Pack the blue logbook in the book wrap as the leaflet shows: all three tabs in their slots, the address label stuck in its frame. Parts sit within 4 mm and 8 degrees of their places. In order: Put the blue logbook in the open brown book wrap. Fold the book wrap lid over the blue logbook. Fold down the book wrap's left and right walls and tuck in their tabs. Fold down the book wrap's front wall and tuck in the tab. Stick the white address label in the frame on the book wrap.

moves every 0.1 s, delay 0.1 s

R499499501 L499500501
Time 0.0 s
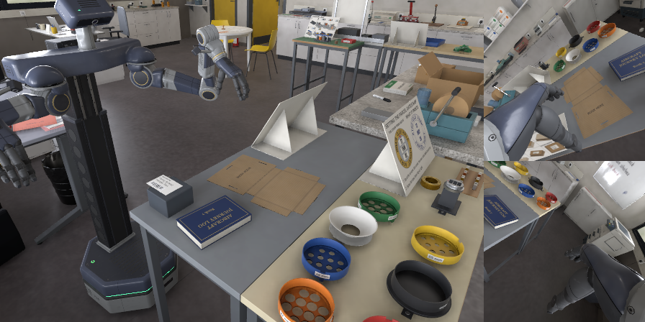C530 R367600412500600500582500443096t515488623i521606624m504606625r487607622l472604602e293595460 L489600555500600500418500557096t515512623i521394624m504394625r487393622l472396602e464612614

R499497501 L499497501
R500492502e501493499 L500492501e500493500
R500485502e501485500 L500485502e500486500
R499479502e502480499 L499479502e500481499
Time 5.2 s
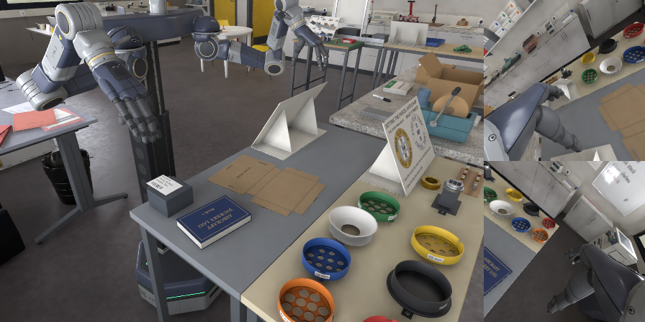C530 R445574413501600505575503434096t515490624i521604625m504606625r487605622l472603603e368566458 L559574549495600499413496549096t515510624i521396625m504394625r488395622l472397603e537582611

R507532512507519499500t500502501i500498501m500497500r500497500l500497502 L475532470498487506500t500498501i500502501m500503500r500503500l500503502e498508488
R506531512507518499500m500497500l500498501 L475531471498487507500m500503500l500502501e499502490
R505531513507518499500t500502500i500497500m500497500r500498500l500499500 L475531471498487507500t500498500i500503500m500503500r500502500l500501500e501495492
R506531513507519499500t500506501i500498500m500499500 L475532472498486506500t500494501i500502500m500501500l501500500e502492492
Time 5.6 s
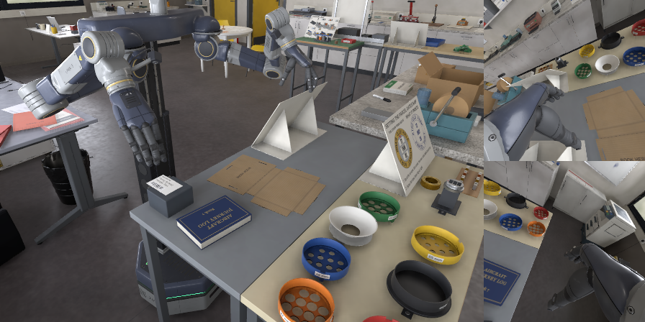C530 R447587417504599514556509418096t515492624i521602625m504603625r488602622l472600605e367571459 L549587536487599496406489533096t515508624i521398625m504397625r488397622l472400604e537584608

R507531513507519499500t500502500i500498500m500497500r500498500l500501500 L475532472498486506500t500498500i500502500m500503500r500502500l500498499e502490489
R507532513507518499500t500505501i500497501 L476532471498486507500t500495501i500503501r500502500l500501501e501488485
R506532512507518499500t500510501i500494501m500496500r500497500l499500500 L476532471498487507500t500490501i500506501m500504500r500503500l500503502e501486484
R505532512507519500500t500501500i500499500m500499500l500499500 L475531472498487507500t500499500i500501500m500501500l500503501e500486481
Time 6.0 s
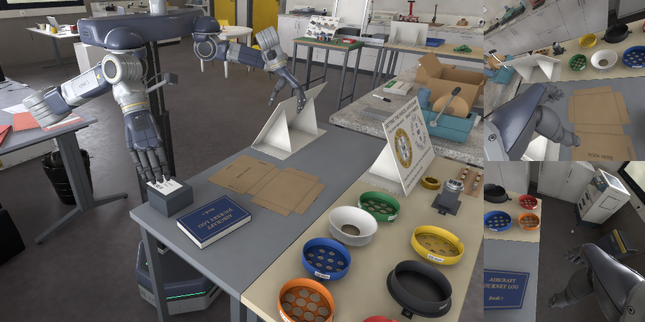C530 R451603423512596523528519406084t515499625i521597626m504599625r488600622l472599605e368579460 L537604521478597489403479511084t515501625i521403626m504401625r488400622l472400605e537578601

R505532513507519500500t500506500i500497500m500498500r500497500l500498501 L475531473498486507500t500494500i500503500m500502500r500503500l500503501e496499475
R506531513507519499500t500497499i500502499m500499500 L475531472497486506500t500503499i500498499m500501500e491513470
R506531513507518499500t500506500i500497500m500497500r500498500l500498501 L475532472498486506500t500494500i500503500m500503500r500503500l500502501e488519469
R506532513507518499500t500496499i500499499l500501500 L475532472498487506500t500504499i500501499l500501501e486517469
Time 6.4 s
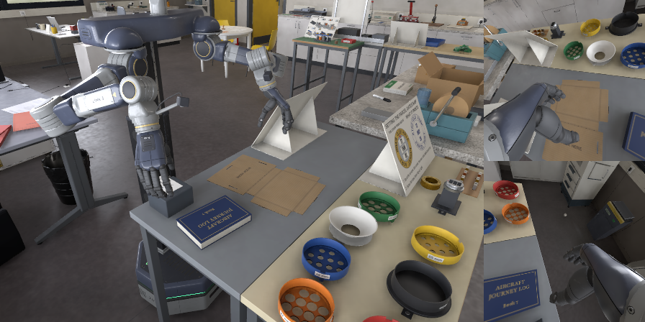C530 R454616428520594529503528404081t515501625i521596626m504597625r488597622l472597606e370584460 L527616509472594482405471493080t515499625i521404626m504403625r488403621l472403605e535579591

R506532513507519499500t500504500i500498500m500498500r500497500l500498501 L475532472498487506500t500496500i500502500m500502500r500502500l500502501
R506531514507519499500t500497499m500498500r500498500l500499500 L475532472498486507500t500503499m500502500
R505532514507518499500t500499500i500498500m500497500r500497500l500497501 L475532472498486507500t500501500i500502500m500503500r500502500l500501500
R505532513507518500500t500503500i500497500m500498500 L475532472498487506500t500497500i500503500m500502500r500502500l500501501
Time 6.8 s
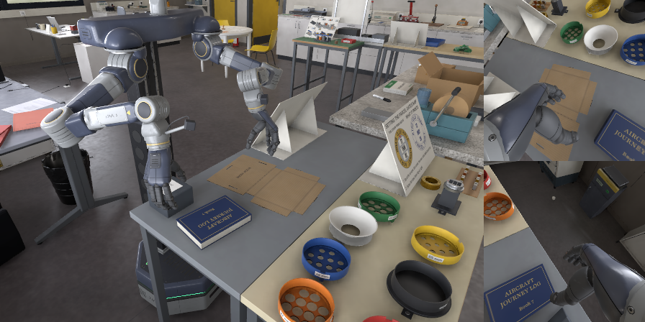C530 R457631433530590532477539411077t515502625i521594626m504594625r488594622l472594607e373593461 L516631495467591474412461475077t515498625i521406626m504406625r488405621l472405607e528587578

R506532513507519500500t500501500m500497500r500497500l499500500e511518505 L475532472498487506500t500499500m500503500r500503500l500502501e478512474
R506532513507519499500t500505500i500498500m500498500l500502499e510517506 L475532472498487506500t500495500i500502500m500502500e477509474
R506532514507519499500t500511500i500494500m500496500r500498500l500501500 L475532472498487506500t500488500i500506500m500504500r500503500l500503501e474509475
R506531514507518499500t500502500i500499500m500499500 L474531472497486506500t500498500i500501500m500501500
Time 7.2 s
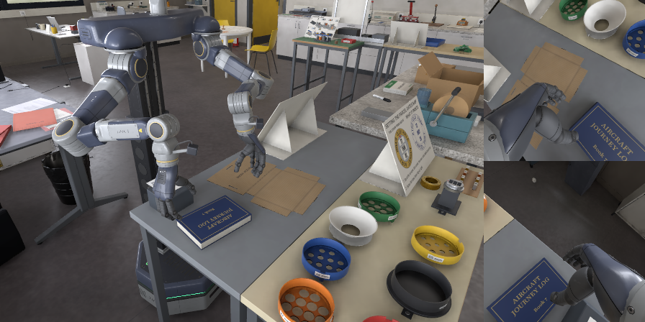C530 R460647439541586531451550428067t515508625i521589626m504591625r488591622l473590609e378604465 L503647480465586464424451457067t515492625i521411625m504409625r488409621l472407608e515594563

R505529513506517499500t500497500i501500500m500499500r500499500 L476529475498487506500t500504500i501500500m500501500
R503518509504511500500i500501500 L486517486499492504500i500499500l501501501
L495505497
L500499501l501500500
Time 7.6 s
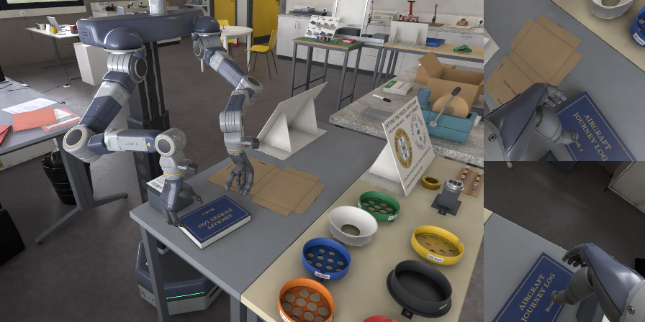C530 R462656442547583529440554441069t515505625i521589626m504590625r488590622l473591608e381610469 L496656472465584458433446448070t515495625i521411626m504410625r488410621l473409609e507596557

Ll500499500
hold
hold
hold
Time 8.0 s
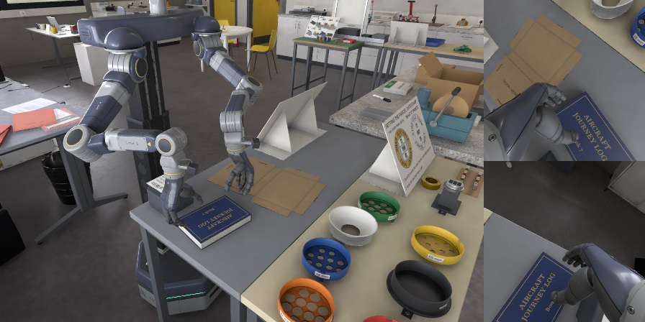C530 R462655442547583529440554441070t515505625i521589626m504590625r488590622l473591608e381610468 L497656472465584458433446449070t515496625i521411626m504410625r488410621l473409608e507596557

L499499502
R499498502 L499498503
hold
L500499502
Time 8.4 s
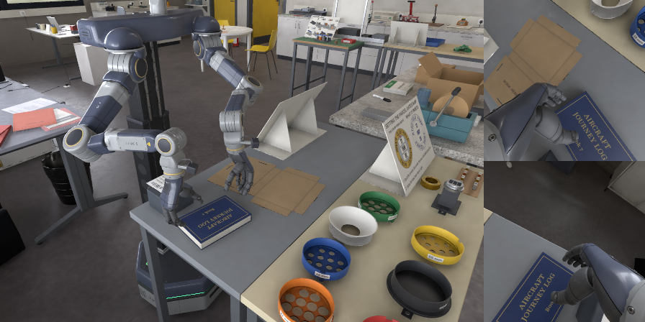C530 R462655442547583529440554441070t515505625i521589626m504590625r488590622l473591608e381610468 L496655472465584458433446449070t515496625i521411626m504410625r488410621l473409608e507596557

hold
hold
R500513502 L499513501
R500527503e500508507 L499527501499500500500
R500532503e500509508 L498532502
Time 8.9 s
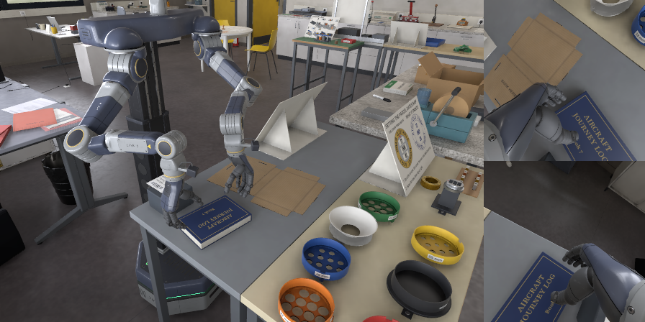C530 R462659442547583530441554441070t515505625i521589626m504590625r488590622l473591608e381611469 L496660472465584458433446449070t515496625i521411626m504410625r488410621l473409608e506597557

R501529503e502509507 L498528501
R504517505 L495517498
R507505508 L492505495
R508500509 L491499494
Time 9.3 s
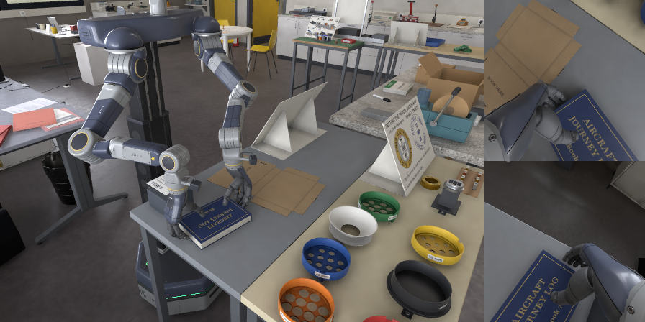C530 R463670444547583529441554441070t515505625i521589626m504590625r488590622l473591608e382615472 L495670471465583457433446449070t515496625i521411626m504410625r488410621l473409608e502601556

R508499509 L491498495
R507499508m500498500 L493499496499501500500
L494499498m500504500
Ri500494501m500494501r500497500 Li500505501
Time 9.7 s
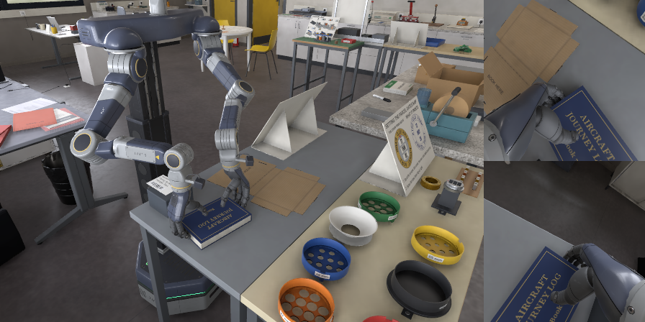C530 R465669445546584528439553440074t515505625i521594625m504594625r488592621l473591608e384615472 L493669469466584458432447449074t515496625i521407625m504407625r488408621l473409608e499600554

Ri500493501m500493501 Li500506501m500506501
R504498506i500492501m500492501r500496500 L495497498i500507501m500507501r500503500
R504486506501499498500i500492500m500491500 L495485498i501508501m500508501
R505472507i500491501m500490500r500496501e501492492 L495472500i501508500e509490500
R507465513i500490501r500495501e503489490 L497464506498500502500i500510500m500510500r500504501
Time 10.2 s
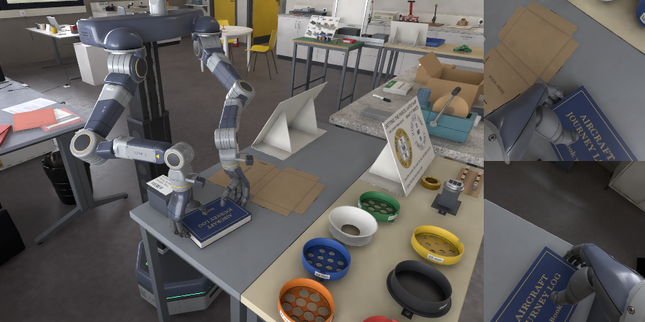C530 R465667445546584528440553440074t515505625i521593625m504594626r488592621l473591608e384615471 L493668470466584459432447449075t515496625i521406625m504406626r488408621l473409608e500599554

R510466522501498499500i500490501m500489500 L499464516498499502500i500510500m500510499
R515474535501496499500i500489500m500489499 L503472530498498501500i500510500m500511499
R520482546501495498500i500489500m500488499r500495500 L506482541499497501500i500511501m500511499
R522488552502494498500i500489500e519505498 L508488547499496502500m500511499r499504500e526513538
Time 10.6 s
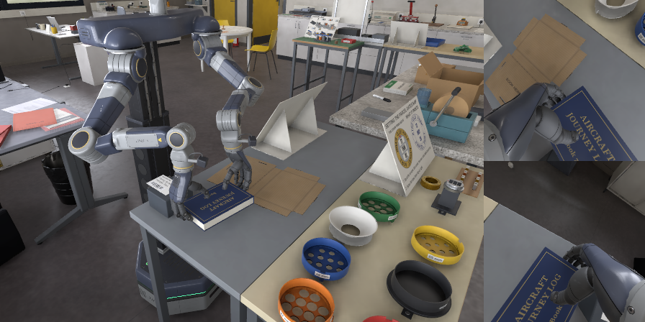C530 R469654454545585529441552438072t515505625i521591625m504592625r487590622l473591608e387612468 L496654480468584457434448447073t515496625i521408625m504408625r488409622l473409608e513600565

R522490553502494498500m500488499e523504497 L508489548498496502500i500511501m500512499e523513541
R522491554502495498500i500489500e527505498 L507490548498497502500e518514542
R522492554502495498500m500488499e531505500 L507491548499497502500i500512500m500512499e513513543
R522492554502494498500e534505501 L507491548499496502500m500513499e510512543
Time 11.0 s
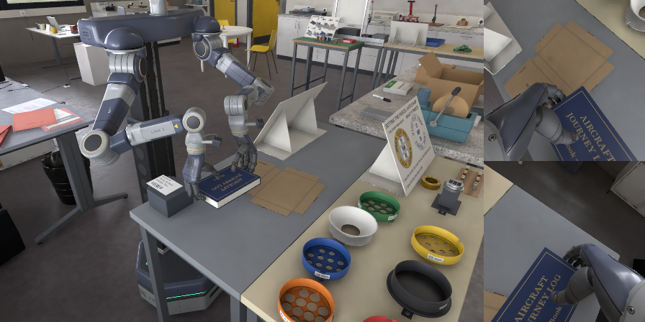C530 R477650474543585532445552435071t515505625i521591625m504591625r487590622l473591608e398614467 L503650502470584455438447442073t515496625i521409625m504408625r487410622l473409608e522605584

R522492555502494498500i500489501e537505503 L507492548498496501500i500513500r500504500e507512545
R522495555502494499500m500487499e539505505 L508495548498496501500m500513499e503512547
R522498555502494498500i500488501e540505508 L508499548499497502500m500513499r501503500e498512548
R521504554502495498500e537506512 L508505547499497502500m500513499e493513550
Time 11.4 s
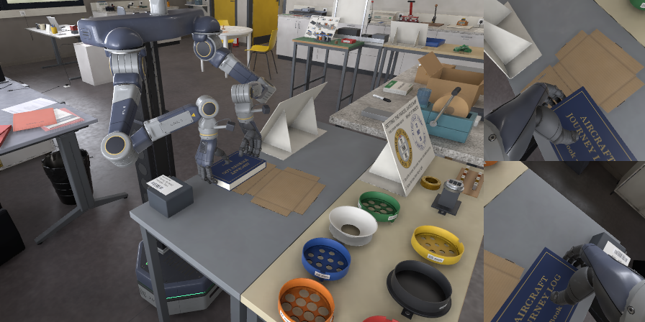C530 R485648495540585535450552431071t515505625i521591625m504591625r487590622l473591608e414615469 L509648524474584453442447438072t515496625i521410625m504409625r487411622l473409608e523610606

R520510553502495498500i500487500e535506515 L507510545498496502500i500513501e488512551
R519518550502495498500m500487499e530507517 L506517542498497502500m500514499e483511551
R517524546503495498500m500486498r500497499e524508518 L504524537498497501500e480510546
R513528536r500498499e514509515 L501528526498498501500i499513500
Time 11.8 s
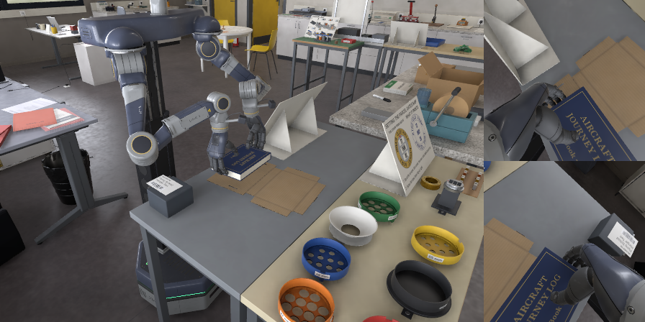C530 R492653512538585536454551428071t515505625i521590625m504590625r487589622l473591608e424617473 L514653543476584452446447435072t515496625i521410625m504409625r488411622l473409608e519614624

R509528525503498498500i500487500e506508512 L498528514i499514500
R505517515r500499500 L495518503r500502500
R503505509
Rr500499501 Lm500514498
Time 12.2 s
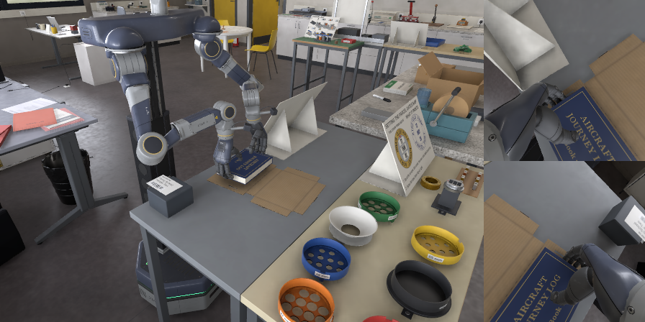C530 R495663521537585538456552427070t515505625i521590625m504590625r487588621l473591608e428620478 L517664553478584451447447433071t515496625i521410625m504410625r488411622l473409608e513616636

R502499507502499498500r500500501
Rm501487499 Lr500501500
R502499508 L492500495i500514500
R502503507i500487500 L492504494498500502500m501514499
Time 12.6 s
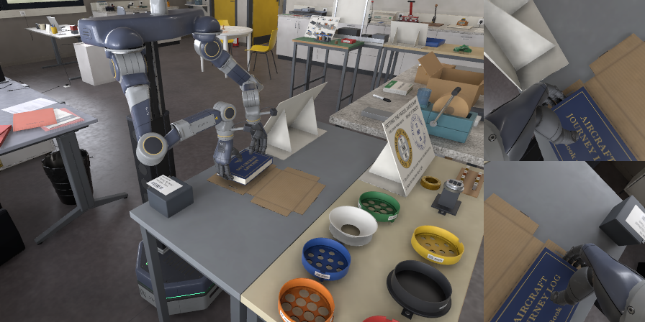C530 R495664521537585538456552427070t515505625i521590625m504590625r487589622l473591608e428620478 L517664553478585451447448433071t515496625i521410625m503410625r487411621l473409608e513616636

R501508506 L492508493
R501510505503498498500m500486499 L491511493
R501510505 L491510494
R499506503 L494506498497500501500r501500500
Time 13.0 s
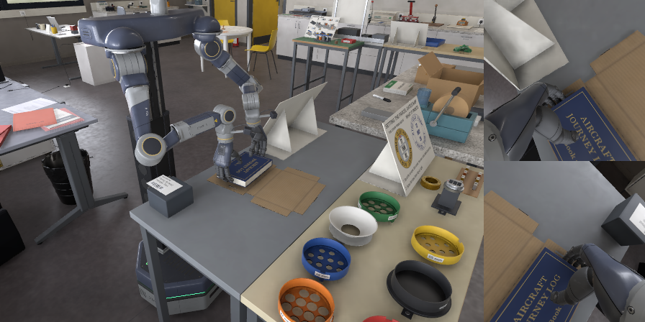C530 R495668521537585538457552427070t515505625i521590625m504590625r487589622l473591608e425621479 L517668552478585452448448433071t515496625i521411625m504410625r487411621l473409608e511618635

R497501499 L498501502m500514498
R495499496r500501500 L500499504i500512499r500499500
R495498495i500491500m500491499 L501499505i500509499
R497498497i500495500m500495499 L500499504i500505500m500504500
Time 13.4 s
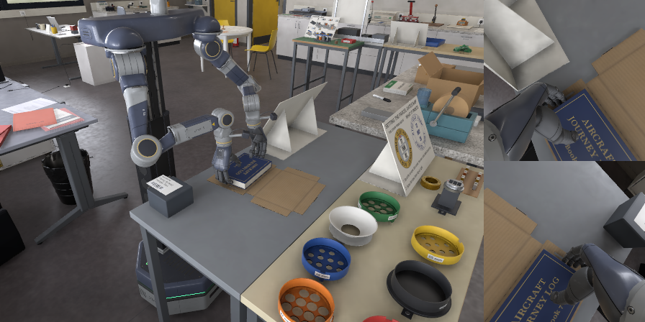C530 R493669519537584540458554427062t515505625i521581625m504581625r487589622l473591608e421622478 L518669554477584450448446433061t515496625i521419625m504420624r488411621l473409608e510617639

Ri500499501m500500499 Li500501500m500500501
R499499501500500500500i500502500m500503500 L499499500i500497501m500497501
Ri500504500m500505501 Li500495500m500495500
R499500500i500505500m500508501 Li500494500m500494500
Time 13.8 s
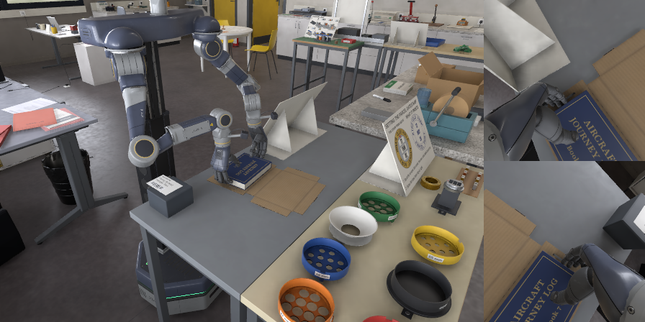C530 R493669518538583540458554427060t515505625i521580626m504580624r487590622l473591608e421622478 L518669555477583449448446434061t515496625i521420625m504421625r488410621l473409608e509617639

Ri500506500m500507501 Li500493500m500493501
Ri500506499m500505500 Lm500494501
R499490499t500499500m500503500e503495496 L500489501i500496500m500496500r500499500
R499472499500500499500i500503500e508492493 L502472502499501499500e509491500
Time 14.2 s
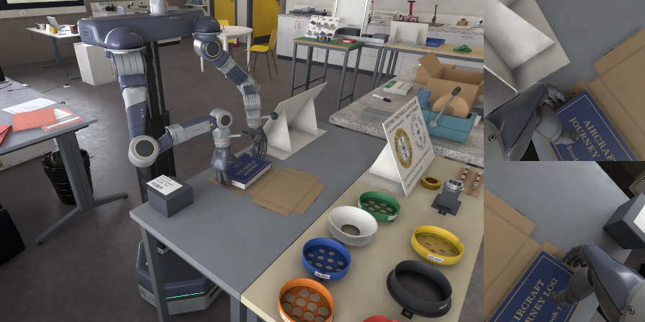C530 R493668518537584540458554427069t515505625i521588625m504589625r487590622l473591608e421621477 L518669555477583450448446434069t515496625i521412626m504412626r488410621l473409608e510617639

R509469493499500497500t500497500i500504500m500503500r500503500l500503499e512490492 L511470494498501498500t500503500i500496500m500497500r500497500l500497499e514490495
R526483483498500495500e515489493 L526483482497501497500m500497500e515493486
R538495476498500494500t500495500i500504500m500504500r500504500l500504498e516488494 L536494473496501496500t500504500i500496500m500495500r500496500l500496499e515494481
R541500474498500494500r500503500e516488495 L539500470495501496500e514494481
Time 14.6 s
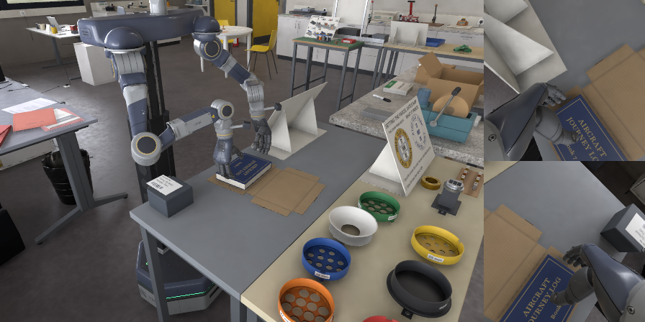C530 R501659513542582538461555426075t515502625i521592625m504592625r487592622l473594607e427617474 L526659550479582447445445437076t515499625i521408626m504408625r488408622l473406607e516613634

R541501473497500493500t500496500i500504500m500505500r500504500l499504498e516489496 L539502470494500495500t500504500i500496500m500496500r500496500l500497499e513494481
R541502474497500493500e516489498 L538501471494500494500e512494480
R540502474497499493500t500496500i500504500m500505500r500505500l499506497e517489499 L538501471494500495500t500504500i500496500m500496500r500496500l499495498e512494478
R541501474497499493500m500503500e518489500 L539501471495500495500r500497500e512493476
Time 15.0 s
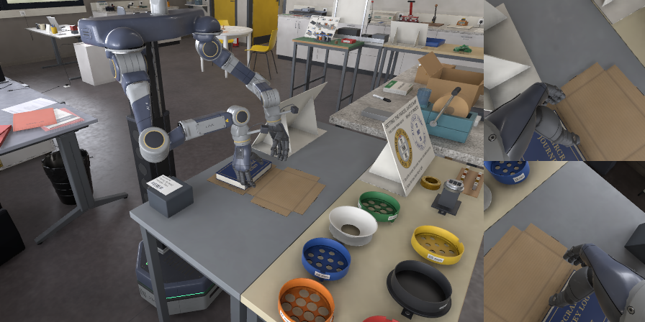C530 R520660502549579536466555424085t515497625i521597625m504597625r487597622l473594607e435612473 L544660536484579441441444441085t515503625i521403626m504404625r488403622l473403606e522610625

R541502473497500493500t500496499i500504500m500504500r500504500l499506497e519489503 L539502470495500494500t500504500i500496500m500495500r500495500l500496498e511493475
R541502473497500493500l499506497e520489505 L540502470494500494500l500498499e509492474
R541502473497500493500t500496499i500503500m500504500r500504500l499506497e521489506 L539502470494500495500t500504499i500496499m500496500r500496500l500497498e509491473
R541502473497500493500i500502500l499506497e523488508 L539501471495500495500m500497500l500498499e508491470
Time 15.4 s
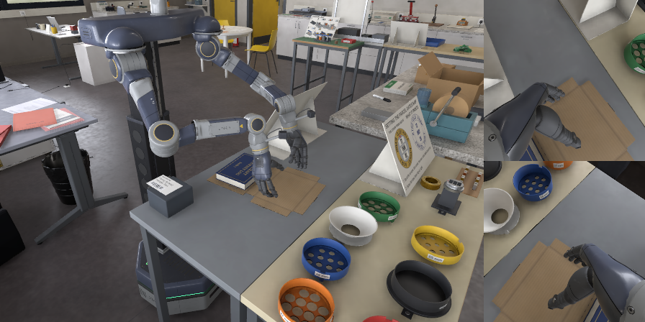C530 R539660490556576533472555422094t515493624i521602625m504601625r487602622l473598606e444607475 L562661522489575435437444446094t515508624i521398626m504398625r488398622l472399604e526606614

R541502474497500493500t500496499i500503499m500504500r500505499l499506497e525487511 L539501471495500494500t500504499i500497499m500496500r500496500l500497498e506491468
R541502474497500493500m500503500e528486516 L539502471494500494500i500497499e504489465
R531501480498500495500r500502500 L530501478496500496500
R513500490499500497500 L513500491498500498500l499497498
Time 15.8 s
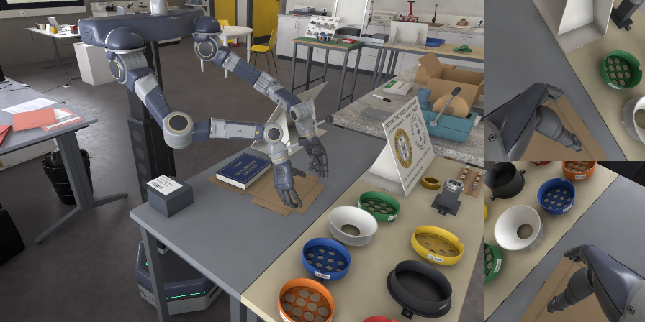C530 R556661479563571531477555420096t515489623i521603625m504605625r487606621l472604603e452602479 L577661510493571430433444450096t515511623i521395625m504394625r488394622l473399604e528603603

L502499499
hold
hold
hold
